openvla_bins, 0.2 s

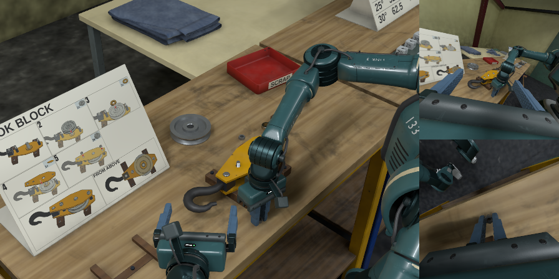R 120 190 1326, -1 77 64, -79 38 -47, 16. L -17 133 1001, 13 -57 81, 99 2 -14, 110. Base. Camera 996, 0 -78 -63

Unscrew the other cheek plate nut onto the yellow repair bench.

128 128 128 128 128 128 0 128 128 128 128 128 128 255 128 128 128
